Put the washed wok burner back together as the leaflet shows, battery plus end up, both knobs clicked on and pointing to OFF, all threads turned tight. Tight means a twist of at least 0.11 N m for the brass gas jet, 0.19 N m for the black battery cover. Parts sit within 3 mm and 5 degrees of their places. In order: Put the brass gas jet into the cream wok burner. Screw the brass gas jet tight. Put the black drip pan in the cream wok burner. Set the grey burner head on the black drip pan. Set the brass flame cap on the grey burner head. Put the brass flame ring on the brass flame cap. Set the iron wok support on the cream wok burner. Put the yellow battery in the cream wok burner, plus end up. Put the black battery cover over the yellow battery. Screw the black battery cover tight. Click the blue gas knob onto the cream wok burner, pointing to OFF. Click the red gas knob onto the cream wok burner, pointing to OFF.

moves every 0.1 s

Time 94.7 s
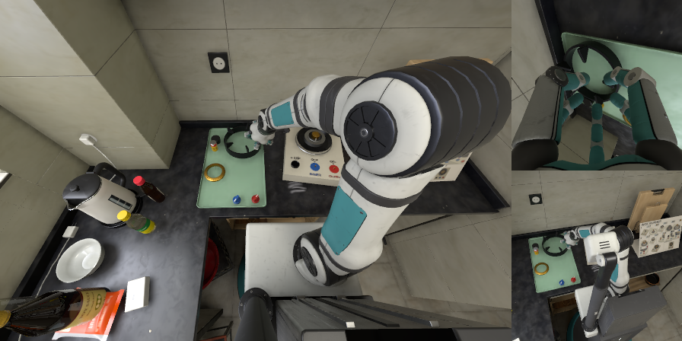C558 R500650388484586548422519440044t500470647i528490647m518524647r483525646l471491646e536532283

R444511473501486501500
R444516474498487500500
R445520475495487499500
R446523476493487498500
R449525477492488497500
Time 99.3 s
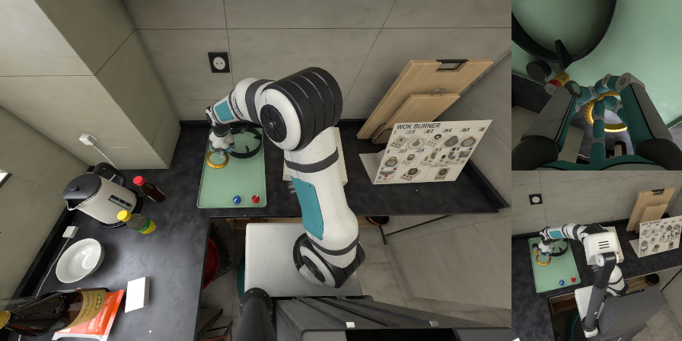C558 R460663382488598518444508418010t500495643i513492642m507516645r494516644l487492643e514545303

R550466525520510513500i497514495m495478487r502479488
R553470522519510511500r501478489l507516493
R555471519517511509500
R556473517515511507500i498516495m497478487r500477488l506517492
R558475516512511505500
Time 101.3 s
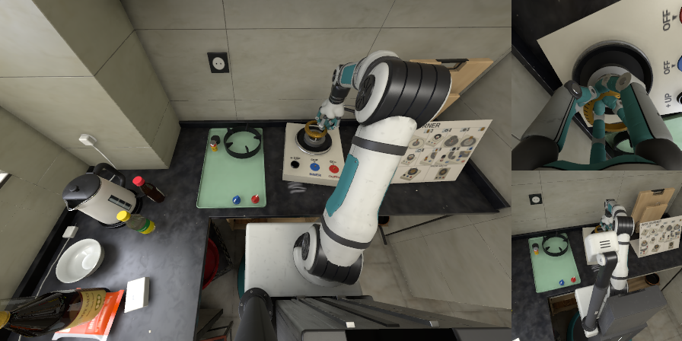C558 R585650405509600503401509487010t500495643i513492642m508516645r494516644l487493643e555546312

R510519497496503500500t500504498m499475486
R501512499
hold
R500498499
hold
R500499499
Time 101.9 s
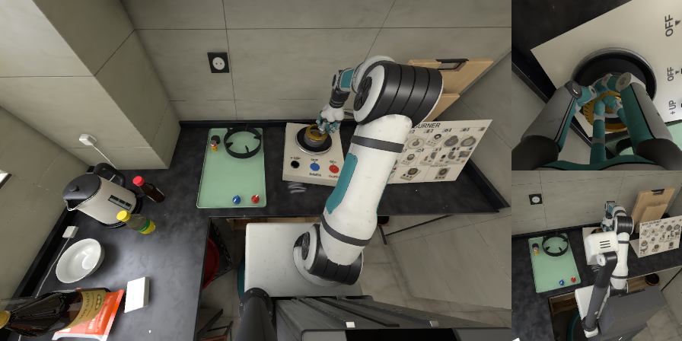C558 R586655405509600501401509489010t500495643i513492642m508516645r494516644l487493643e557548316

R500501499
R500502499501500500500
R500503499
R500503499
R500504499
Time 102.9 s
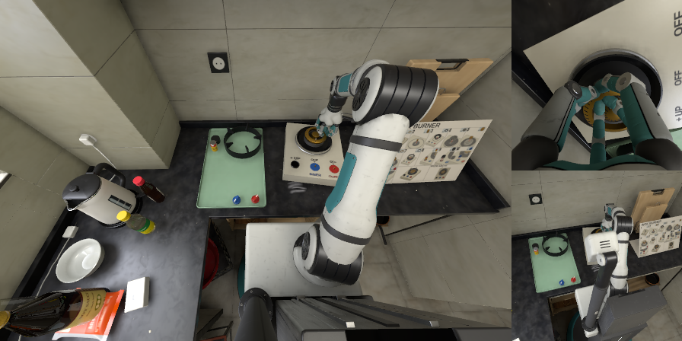C558 R586660405509600501401509489010t500495643i513492642m508516645r494516644l487493643e557550317

R501504500
R500504499
R500498499
hold
hold
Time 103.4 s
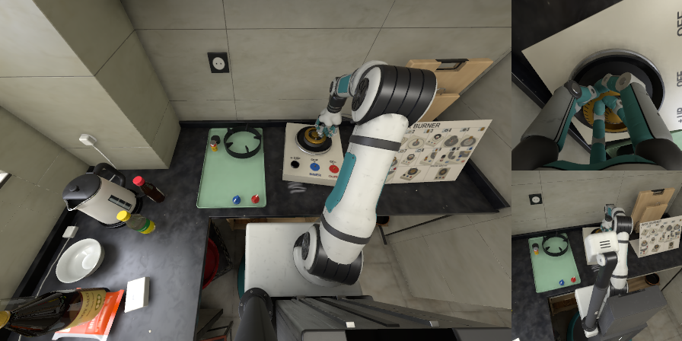C558 R586661405509600501401509489010t500495643i513492642m508516644r494516644l487492643e557550318

hold
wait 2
R500499499t500502499i496510496m498479489r503481489l505517493
Rt500501499i498504498m498492496r501492496l503505497
Rt500499500i501500500m500501500r499500500l499500500
Rm500501500r499501500
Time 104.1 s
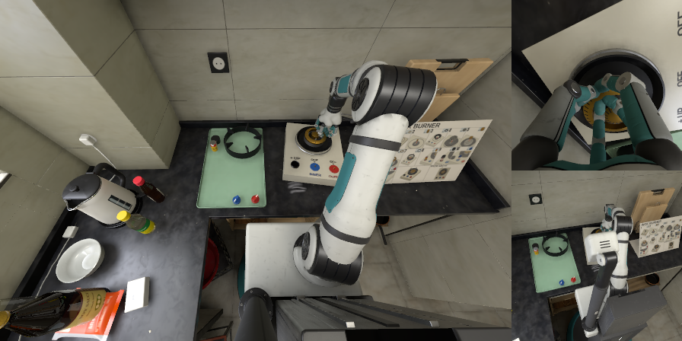C558 R586661405509600502401509489012t500494643i513491642m508516645r494517644l486492643e557550317

Rt500499500i501500500m501501500l499500500
Rt500499500i501500500m501501500r499501500l499500500
Rt500497500i502499500m502503500r498502500l498499500
Rt500491501i507499501m505507501r494505501l493498501
Rt500485503i511499503m509509502r490507502l490499502
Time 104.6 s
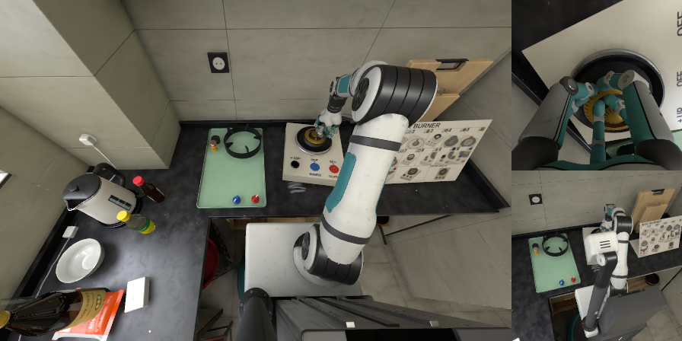C558 R586661405509600502401509489022t500487643i519490643m511519644r490520645l481491644e557550318

Rt500486503i510500503m510510502
R500500499t500491502m509509502r492505502l495500502
Rt500495501r493504502l498501502
Ri500501501m505506502r494504502l500501501
R500497499m503504502
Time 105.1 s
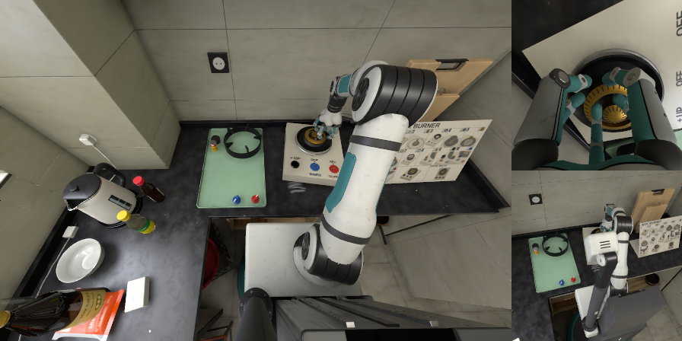C558 R586661405509600502401509489044t500474646i526491646m521528647r482524646l475491647e557550318

R500492499i498501501m500500502
R500485499m496495500
R500479499i499501500m495494499r502498500
R500484499m495495499r504497499
R500493499m497496499r504496499
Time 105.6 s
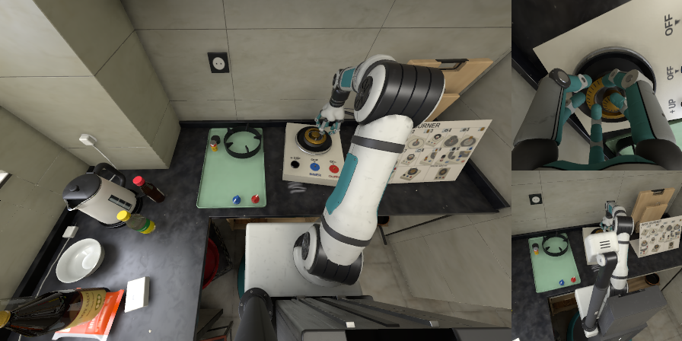C558 R586654405509600502401509489042t500474646i525492647m517524647r481525647l475492646e557548315

Rm498497500r503497500
Rr503497500
Rr502498500
hold
R498498499501499500500t500497500i503499500m502502500r498502500l497499500
R493495501503499500500t500493500i506498500m504505500r496505500l494498500
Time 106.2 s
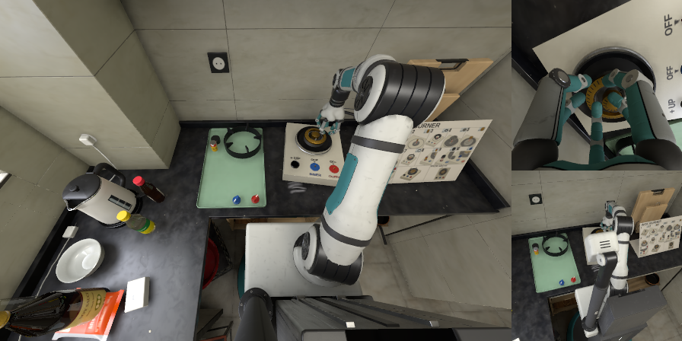C558 R586654405509600502401509488037t500474646i525492647m516521647r484522647l475491646e556548314

R485492503505498499500t500490500i509497500m505508500r494508500l491497500
R478492504507496499500t500489500i510497500m506509500r494509500l490497500
R474493504508495500500t500489500i511496500m507510500r493509500l489497500
R472493504508495500500t500489500i511496500m507510500r493509500l489497500
R471494504508495500500t500489500i511496500m507510500r493510500l489496500
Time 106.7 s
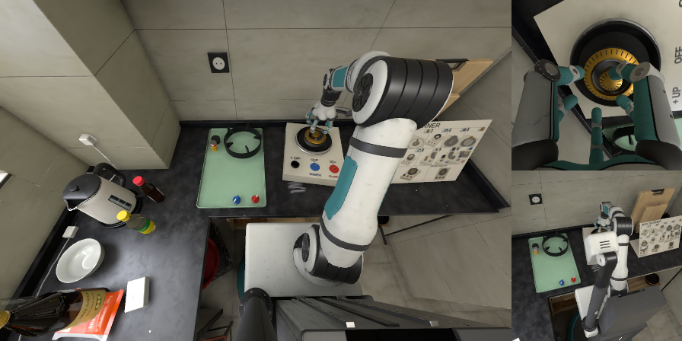C558 R574650408510598515402512483069t500457646i540487647m525534647r475534647l460487646e551543309

R470494503509494500500t500489500i511496500m507509500r493510500l489496500
R470494502509494500500t500490500i511496500m507509500r493510500l489496500
R470494501508495500500t500489500i512497500m507509500r493509500l489496500
R470495500508495501500t500489500i512497500m507510500r493509500l489497500
R470495498508494501500t500489500i511497500m507510500r493509500l489497500
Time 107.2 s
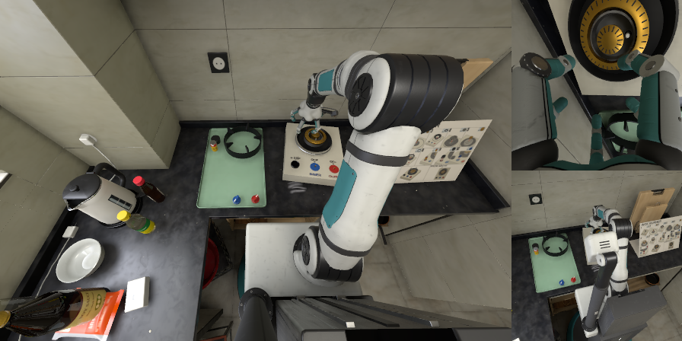C558 R557648410508595531404516475104t500439647i557482647m535548647r465548647l444481647e546538302

R470495497508494501500t500489500i511496500m507510500r493510500l488497500
R470495497508494501500t500489500i511496500m507509500r493510500l489496500
R471495496508494501500t500489500i511496500m506509500r494509500l489496500
R471495495507495502500t500488500i511496500m506509500r494509500l489496500
R471496494507495502500t500490500i510497500m506509500r494509500l489497500
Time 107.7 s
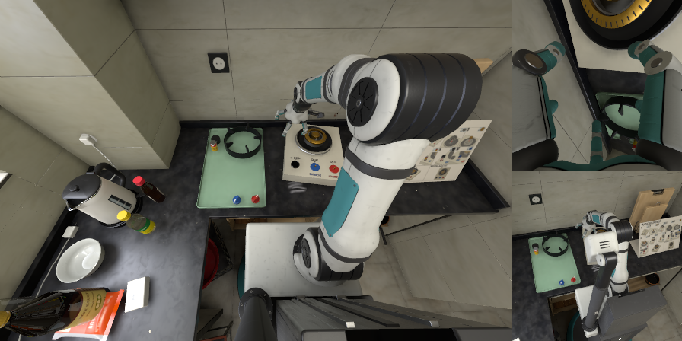C558 R540645409502589545407519468140t500421647i574476647m545563647r454563647l426476647e542535295

R471496493507494502500t500493499i507498499m505506499
R471496492506494502500t500497500l496499500
R471496492506494502500
R471498492505495502500
R471499492504495502500
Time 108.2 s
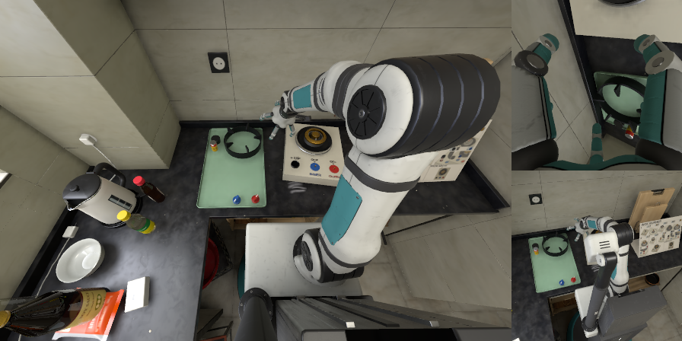C558 R524644406495584554410520460155t500414647i581474646m550569646r450569647l418474647e539533289

R471499492504494502500
R471500491503494502500
R471502491502495502500
R471504491501495502500
R471506492499495502500
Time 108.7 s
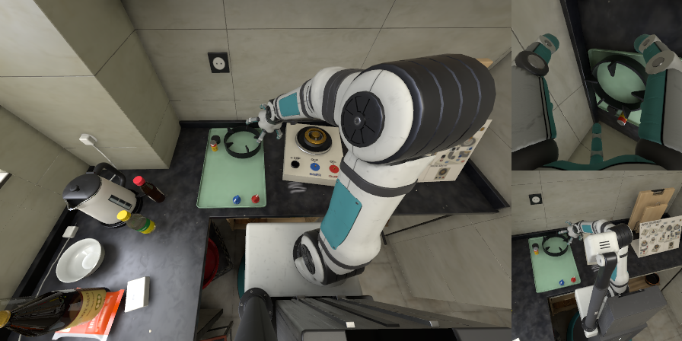C558 R507645402487581557414520453155t500414647i581474646m550569646r450569647l418474647e536533287

R472507493498496502500
R473509494497496501500
R473511494496496500500
R474511495496497501500
R478509495496498501500
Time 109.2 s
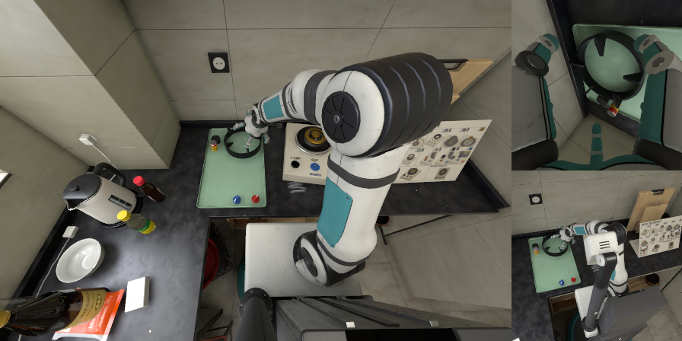C558 R492650399482584551417515446155t500414647i581474646m550569646r450569647l418474647e532535292

R482507495496499501500
R486506496496500501500
R490504497497501502500
hold
hold
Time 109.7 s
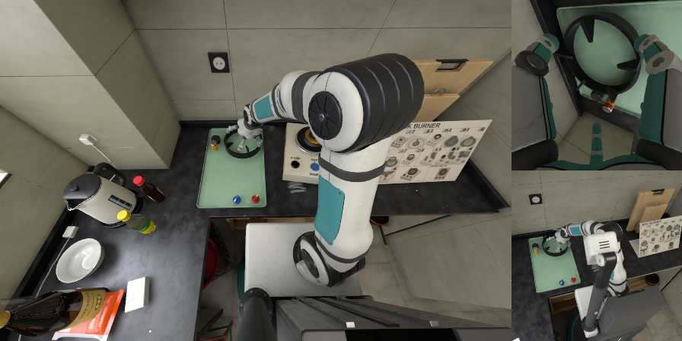C558 R485654398480586546417511445155t500414647i581474646m550569646r450569647l418474647e529536295

hold
hold
R497507510490499496500
R492516521481498492500
R490523526478497491500
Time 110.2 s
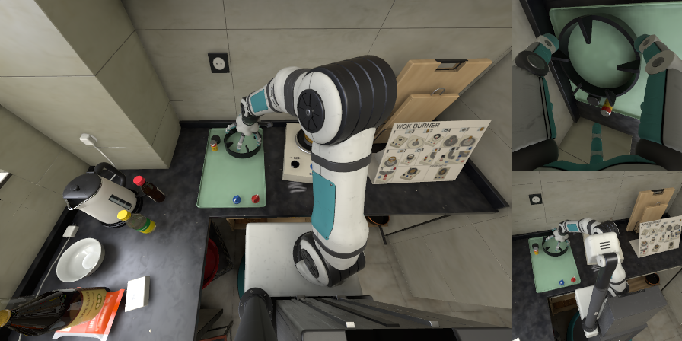C558 R484656401483591538418508443155t500414647i581474646m550569646r450569647l418474647e525541304

R491524524478498492500
R493527521479498493500
R494532519482498494500
R496532513488499496500
R498529506494500498500
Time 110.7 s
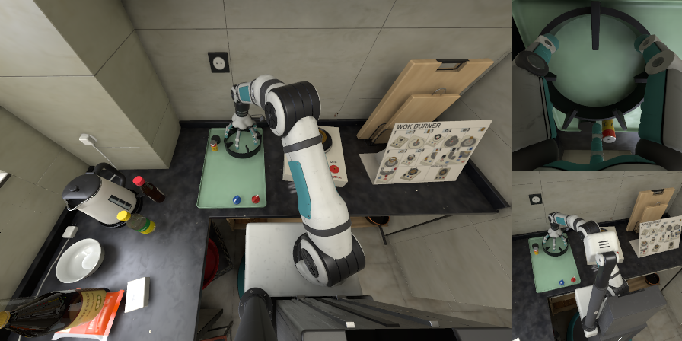C559 R480674412496600499421496439155t500414647i581474646m550569646r450569647l418474647e517565328

R500521501
R500515499500500500500
R501508499
hold
hold
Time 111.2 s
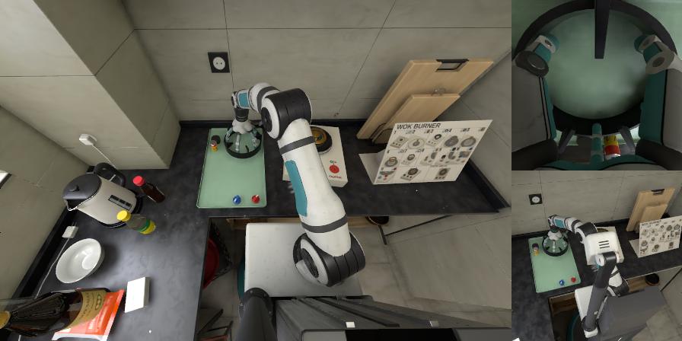C558 R480682412497600497421496439155t500414647i581474646m550569646r450569647l418474647e515570331

hold
Rt500498500i503499500m501502500r498502499l498499499
Rt500494500i506498500m503505500r496505499l495498499
Rt500491497i508497498m505507498r494508497l492497497
Rt500490495i509497495m506508495r494508495l490497495
Rt500486492i511496493m506509493r493509493l489496493
Rt500482488i517495488m510514489r490514489l483495489
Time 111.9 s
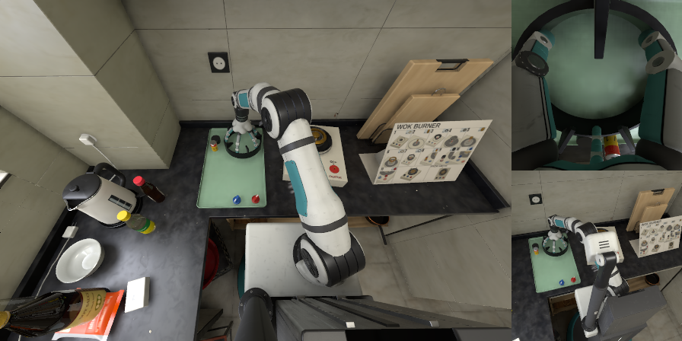C558 R479682412497600497421496439158t500409645i586472645m554574645r446573645l414472645e515570331

Rt500475482i523493484m514519484r486519484l477493484
R501498500t500470477i530491479m518525479r482526479l470491479
Rt500464471i537490473m523533473r478533473l463490473
Rt500460467i542490467m525538467r475538466l458489467
Rt500458465i545489461m527541460r473541459l455489461
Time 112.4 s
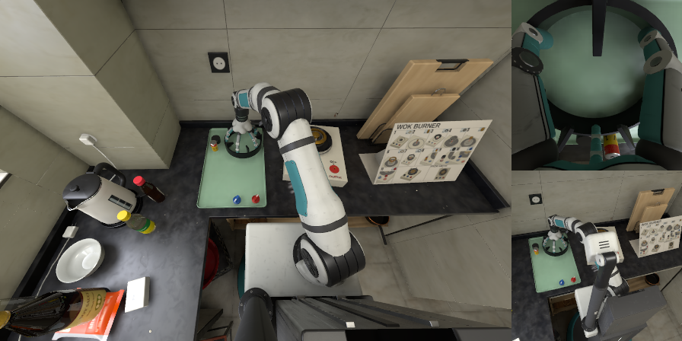C558 R479681412496600497421495439158t500409640i587469646m554571646r446571647l414469646e515570331

Rt500456463i547488453m529544452r471544451l452488453
Rt500454462i550488447m530546445r469546444l449487447
Rt500453462i551487445m531547442r469547443l448487444
Rt500452462i551487444r469547442
Rt500452461i552487443r469547442l448487443
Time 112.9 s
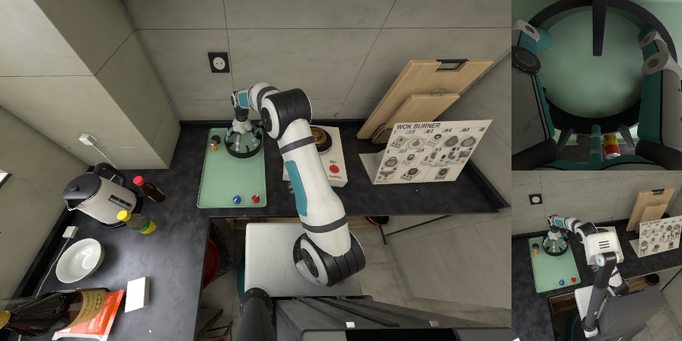C558 R479681412497600497421496439158t500409639i587470646m554571647r446571647l414469646e515570331

Rt500451460m530547442
Rt500451459r469547442
Rt500450458l448488443
Rt500450457r470547442
Rt500450457
Rt500450456i552488443
Rt500450456
Rt500450456i552488443m530547442r470548442l447488443
Rt500450456i552488443
R501500499t500450456i552488443m530547442l447489443
R501499499t500450456i552488443m530547442
Rt500450456i552488443m529547442
R501498499t500449456i552488443
R501497499t500449456i552488443l447489443
R501496499t500449456i552488443r471548442l447489443
R501491499i552488443l447489443
R501484499t500450455i552488443l447489443
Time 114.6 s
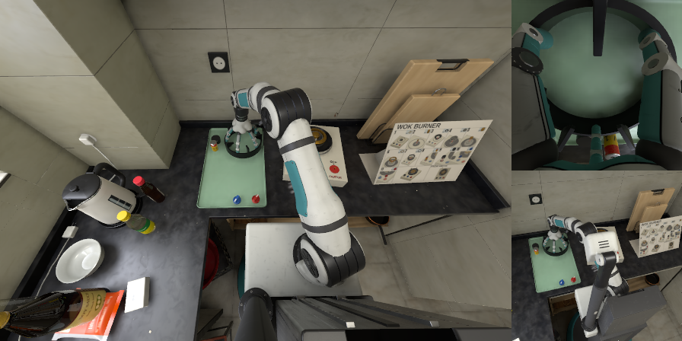C559 R480681412498600497421496439158t500409641i587471646m554572647r446572647l414471646e515569330

R508474499500504501500t500449455i552488443m529547442l447489443
R518467499500508501500t500449455
R527466498500511501500t500448455
R532468497500512500500t500448455
R535470495500511500500i552487443
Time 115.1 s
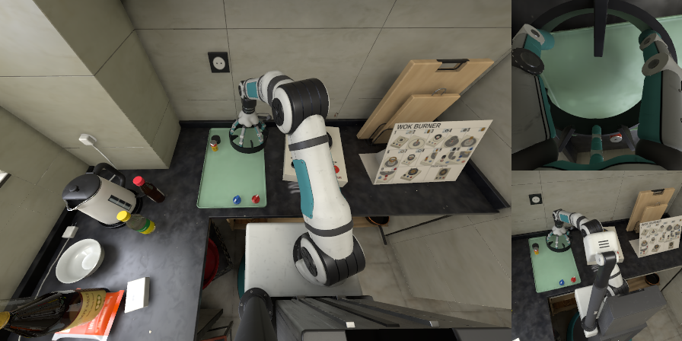C559 R490668411496600497412495452158t500410641i587472646m554573646r447573647l414472646e522560326

R536471494500510500500t500448455i552487443
R536471494500511500500i552487443
R536470494500511499500t500448455i552487443m528546443
R536471495500512499500i552487443
R537472496500512500500
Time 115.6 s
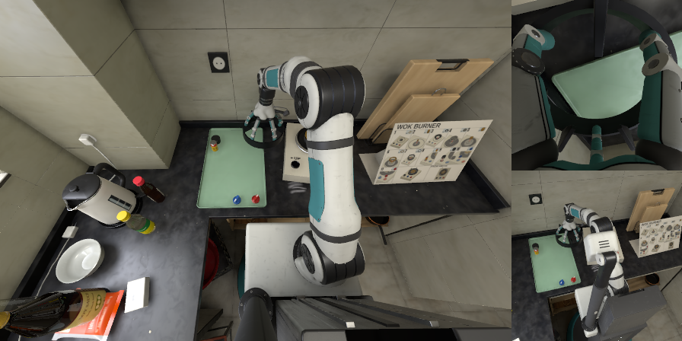C559 R509655408496600498404496472158t500410642i587472646m554573646r446573646l414472646e531550318

R539475497500513500500t500448455
R540477499500513500500m528546443
R541481500500513499500t500448456
R543486501500513499500t500447455r471546443
R544490500500513500500
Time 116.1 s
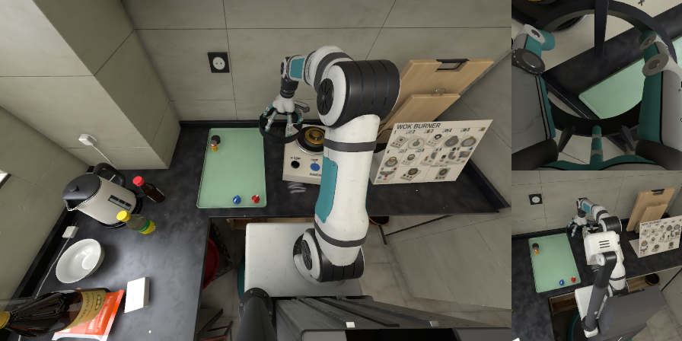C559 R530646408496600499400496497158t500411642i587473646m554574646r446574646l413473646e539546314

R544493499500512500500
R544495497501512499500t500448454
R544496496501512499500t500447454
R544496495500512500500t500447456m529545443
R543498494500512500500t500447455i552485442
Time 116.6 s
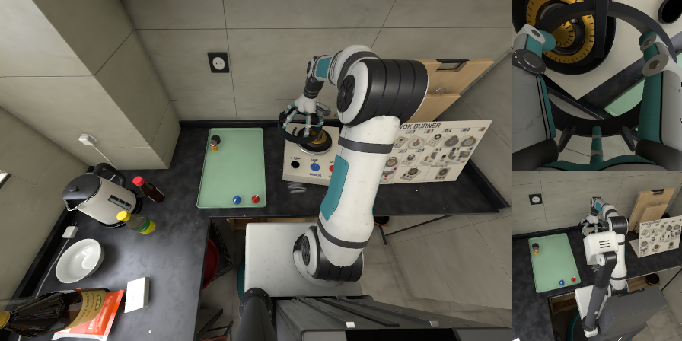C559 R554646407496600500402496520158t500412642i587474646m554575646r446575646l413474646e548545312

R542500492500512499500t500447454l447485442
R542502491500513499500t500447454i552484443l447485443
R535506492500512500500t500447454
R526511494500510500500t500447454
R514515496500506500500
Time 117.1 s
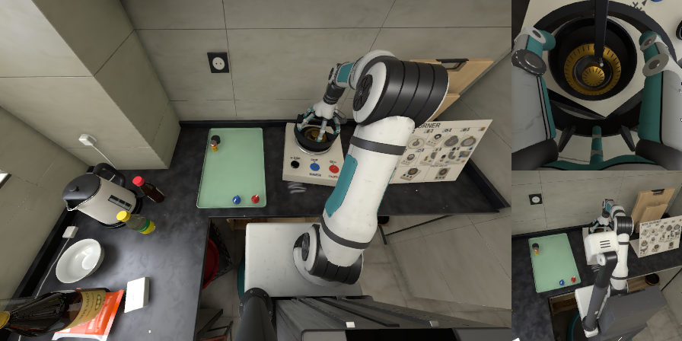C559 R572650404496600501409496540158t500411642i587473646m554575646r446574646l413473646e554546312

R505518497t500447454r471545443
R500512498r471545443
R499502499t500447454i552484443r471545443l448485443
Rr471545443
Rt500447454i552483443r471545443
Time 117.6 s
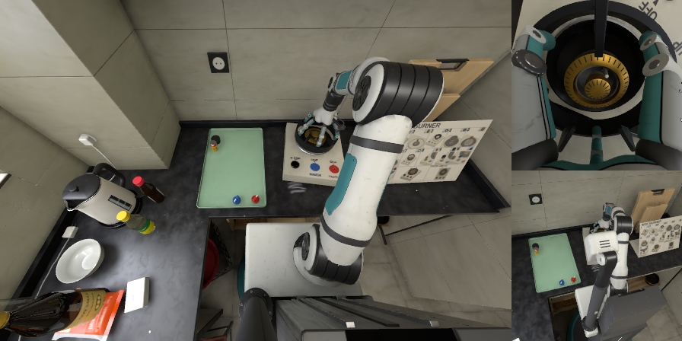C559 R574657403496600501410496543158t500411642i587473646m554575646r446574646l413473646e555547314

Rm529545443r471545443l448484443
R501496498500500499500t500447454r471545443l448484443
R502498497500500497500r471545443
R502499497500500497500t500448454r471545443
R501500498t500448454r471545443
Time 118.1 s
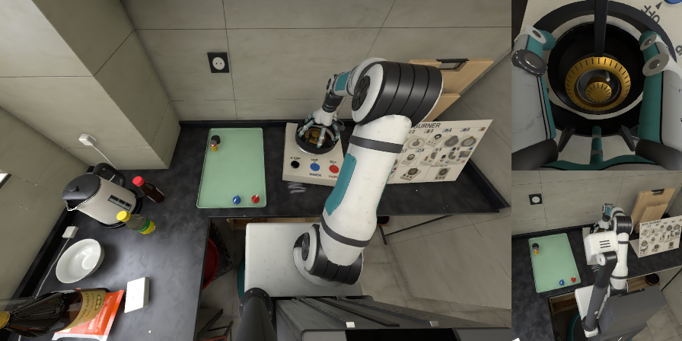C559 R575659403499600501410499543158t500411642i587473646m554574646r446574646l413473646e555547314

R500501498t500448454r471545443l448484443
R500501498t500448454r471545443l448484443
R500501499t500448454i551483443r471545443
R501500499t500448454r471545443l448484443
R500500499t500448454r471545443
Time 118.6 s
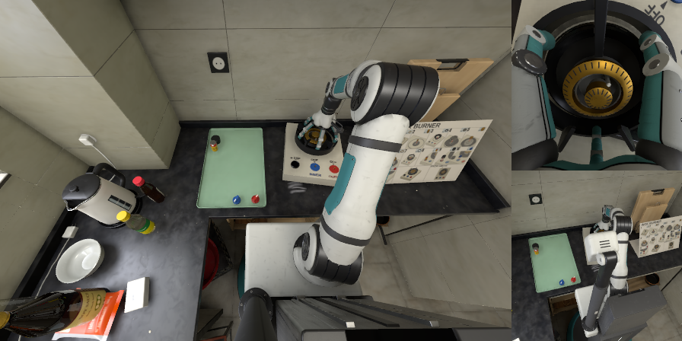C559 R575662402499600501410499543158t500411642i587473646m554574646r446574646l413473646e555548315

R500500499t500448454r471545443
R500501499t500448454i551482443r471545443l448484443
R500501499t500448454i551482443r471545443
R501501499t500448454i551482443r471545443
R501502499t500448454i551482443r471545443l448483443
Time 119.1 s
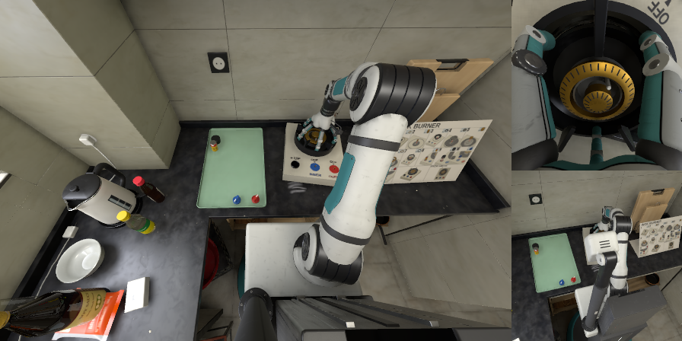C559 R575664403499600501410498543158t500411642i587473646m554574646r446574646l413473646e556549316

R501503498t500448454m529545443r471545443
R501503498t500448454m529545443r471545443l448483443
Rt500448454r471545443
Rt500448454r471545443
Rt500448454i551482443m529545443r471545443
R502503497t500448454r471545443
Rt500448454i551481443m530545443r471545443
Rt500448454r471545443
Rt500448454i551481443r471545443l448483443
Rt500448454
Rt500448454r471545443l448482443
Rt500448454
Rt500448454
Rt500448454
Rt500448454i551481443
Rt500448454
Rt500448454
R502503497t500448454i551481443
Rt500448454
Rt500448454i551481443l449482443
Rt500448454i550480443
Rt500448454
Rt500448454
Rt500461475i535485471m520533471r481533471l464486470
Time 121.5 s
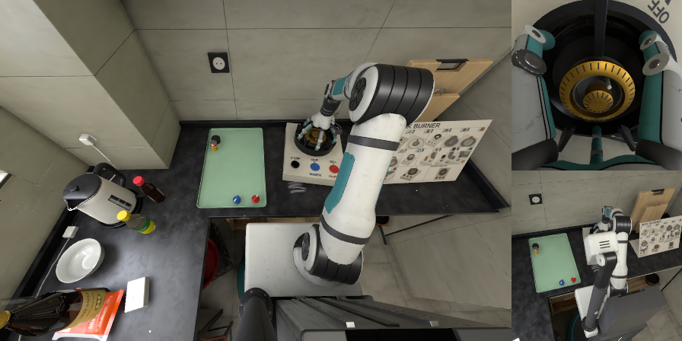C558 R575664403498600500410498543158t500410642i587473646m554574646r446574646l413473646e556550317

R502502497t500480492i502497497m500503497r500503497l497498497
Rt500489498i493502500m495495500r504495500l506501500
R503501496500500498500t500495500i488504500m493492500r507491499l511504499
Rt500499502i490504501m492489501r508489501l512504501
R503498496t500502502i492503500m493489500r507490500l510504500
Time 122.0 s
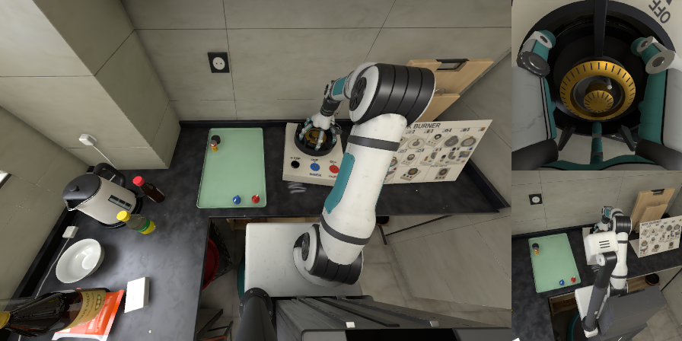C558 R575664403499600501410499543148t500410646i576475646m546563646r455563647l425475647e556549317

R502497497t500504501i493503500m493490500r506491500l509503500
R501493498t500506500i491503500m493491500r506491500l510503500
R500488498t500509499i490503500m493491500r506491500l510503500
R499480498t500510499i489503500m493491500r506491500l511503500
R499472499t500510500i489504500m493491500r507491500l511504500
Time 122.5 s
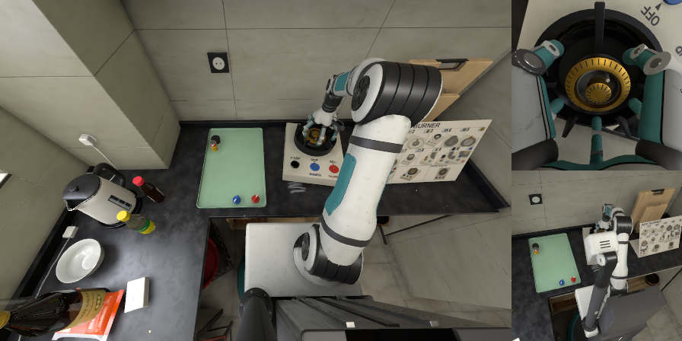C558 R575657403500600501410499544116t500423646i562480646m535549646r464549646l440480646e555547314

R498470499t500510500i489504500m493491500r507491500l511504500
R496473500501499500500t500511500i489504500m493491500r507491500l511504500
R487479502505497499500t500511500i489503500m493491500r507491500l511503500
R476483505510495498500t500511500i489503500m493490500r507490500l511503500
R465486505513493497500t500511500i489503500m494490500r507490500l511504500
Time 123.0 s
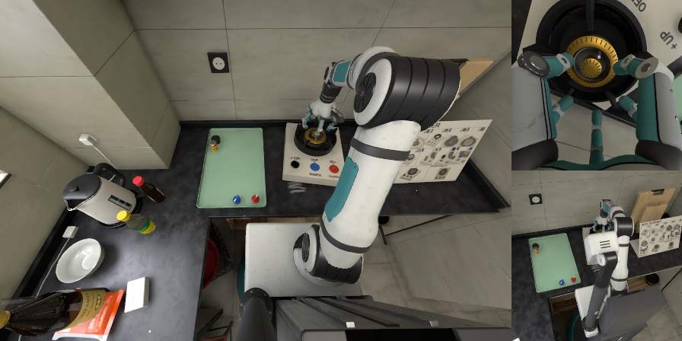C558 R567645405502599511408497539082t500440646i545485646m525535646r474535647l457486647e551542307

R459486505515491497500t500511500i489504500m494491500r507490500l511504500
R455486504516491498500t500510500i489504500m498496500r503496500l510504500
R454487502517491499500t500510500i494502500m497497500r503496500l505501500
R454488500516490500500t500511500i496502500m498497500l504501500
R454489498515490500500t500511500i496501500
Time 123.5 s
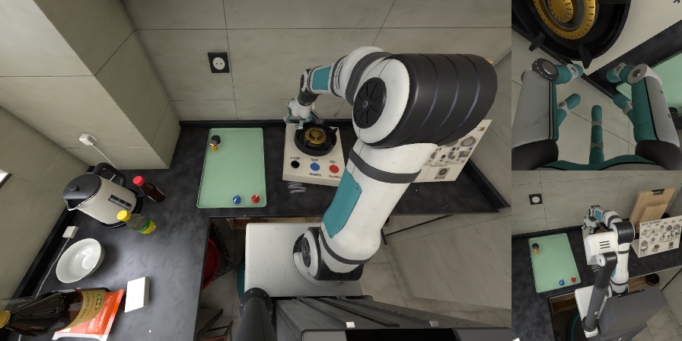C558 R543638408501592540402492520058t500458647i534489646m520528646r480528647l467489647e543534293

R454490496514491501500t500511500i497501500
R454492495512490501500t500508497i487504495m492489495r508489495l513504495
R454493494511490501500t500501500i499500500m500500501r500499500l501500500
R453495493510490502500t500501501m501502501l498499501
R453498492508490502500t500504500i496502499m497497499r503496499l504502499
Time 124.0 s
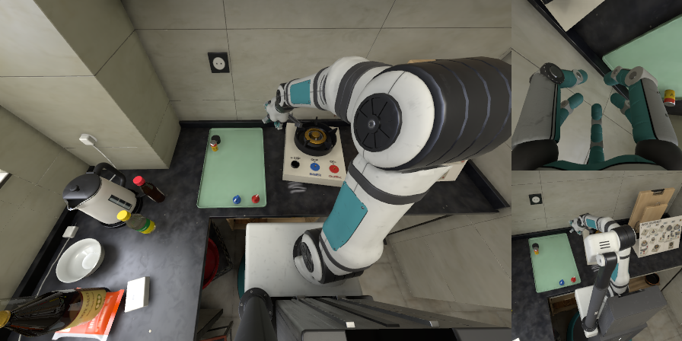C558 R516635406490581558401488500048t500466646i529490646m518525646r482525646l471490646e539532284

R453500493507490502500t500499501i503499501m501502501r499502501l497499501
R453503493505490502500t500500501i503499501r498503501l497499501
R454506493503491501500
R455509493501491501500t500501500
R455511493500491500500m501501500
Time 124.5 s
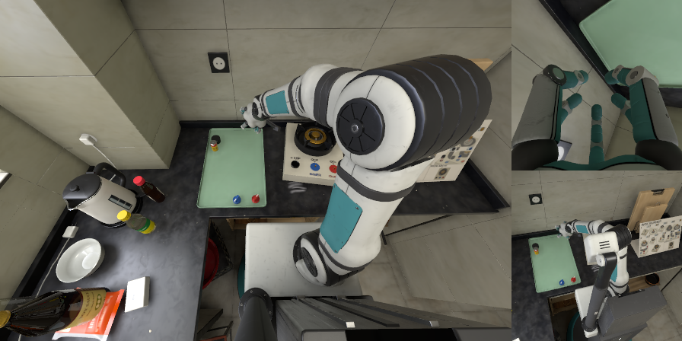C558 R491638403479577560402488482049t500467647i531490646m519526647r481526647l469490647e535532286

R455514493499491500500
R455516493498491500500
R457518492497491499500
R458520491497492498500
R459521491496492498500
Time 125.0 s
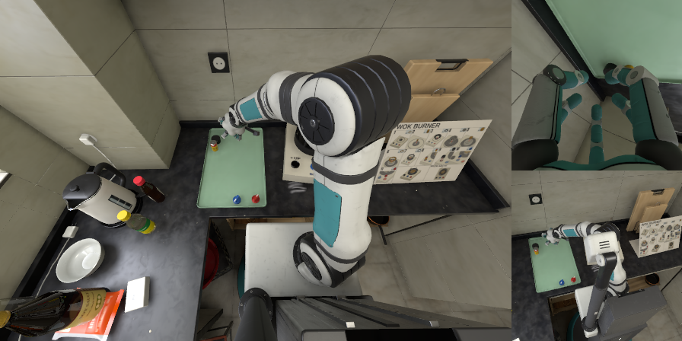C558 R466649399473581552406489468050t500467647i531490646m519527647r481527647l469490647e525537294

R460521490495492498500
R464519490496493498500
R469517490496494498500
R475513491496495498500
R481509493497496498500
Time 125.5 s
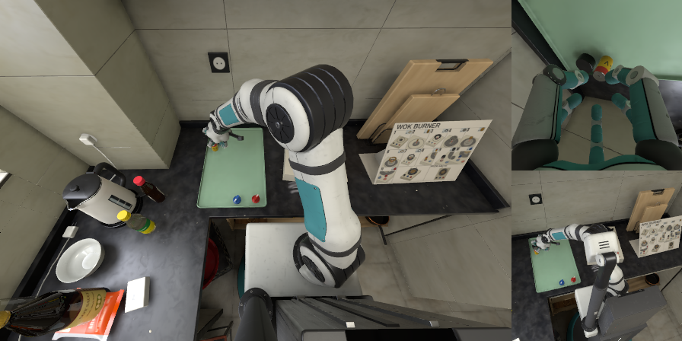C558 R450658395471586543410490458050t500467647i531490646m519527647r481527647l469490647e516543301

R490505496498497498500
hold
R501499499
hold
R500499500499501500500
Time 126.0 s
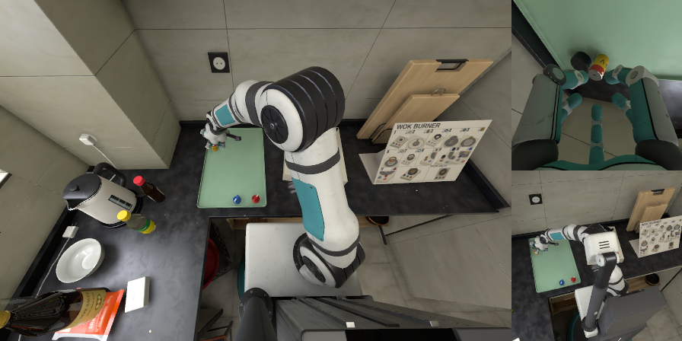C558 R447659394472587540410491456050t500467647i531490646m519527647r481527647l469490647e514544302

R496503506493501496500
R491508513484502490500
R489512516481502488500
R490513514482502488500
R491513513483502489500
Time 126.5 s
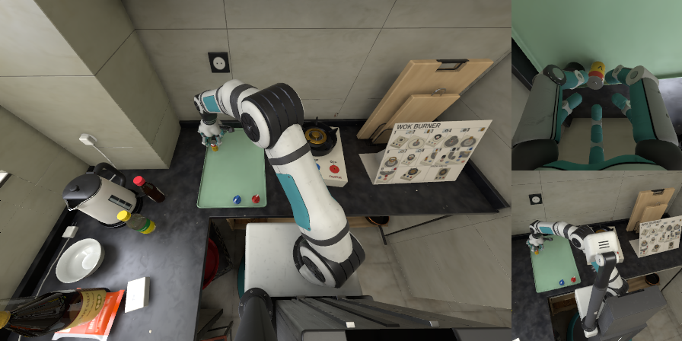C558 R443666400490598514408496462050t500467647i531490647m519527647r481527647l469490647e505557315

R492515511485502490500
R494519508489502492500
R497517504494501496500
R500513500
R501507499
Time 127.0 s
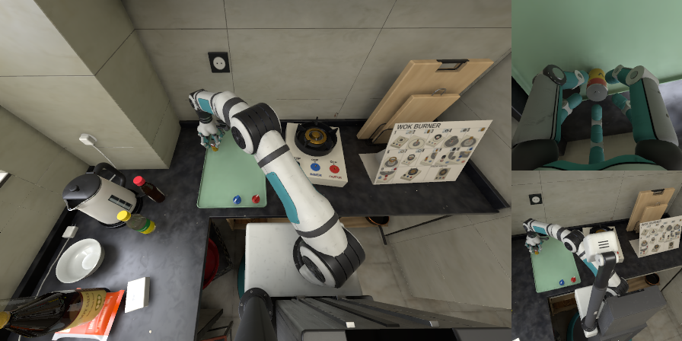C558 R441675403500600500407500464050t500467647i531490647m519527647r481527647l469490647e498576325

R501502499500500500500
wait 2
Rt500501500m499499500r501499500l501500500
Rt500505500i496501500m497496500r503496500l504501500
Rt500505500l505502500
Rt500506500i495502500m497496500r503496500l505502500
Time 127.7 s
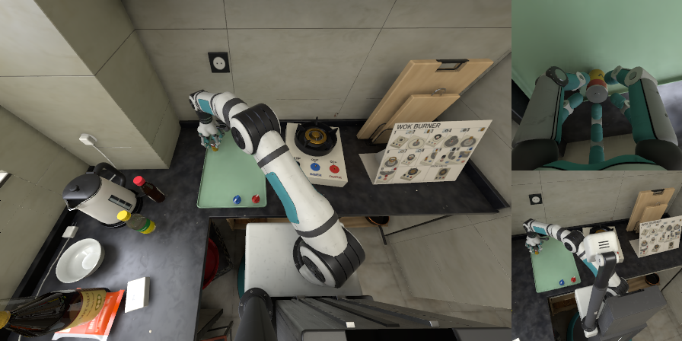C558 R441675403500600500407500464042t500471647i529491647m517524647r483524647l472491647e497576325

Rt500505500i495502500m497495500r503496500l505502500
Rt500505500i495502500m497495500r503496500l505502500
Rt500505500i495501500m497495500r503496500l505502500
Rt500506500i495501500m496495500r503495500l505502500
Rt500500499i495502500m499499500r503495500l506502500
